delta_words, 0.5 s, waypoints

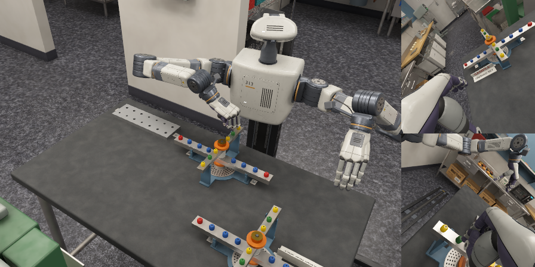R 133 831 1107, 15 98 -9, 86 -18 -48, 0, tips 21 44 81, 18 46 124, 6 44 74, -10 40 66, -22 39 60. L 441 759 797, 0 100 0, 41 0 91, 96, tips 15 12 123, 21 -106 124, 4 -106 125, -13 -107 122, -28 -104 102. Base. Camera 971, 1 61 79, 100 -2 0

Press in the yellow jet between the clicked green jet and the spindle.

R left 15 up 6 near 27 tipaway 0t500500500i500501500m500500500r500500500l500500500 L down 1 B500500500
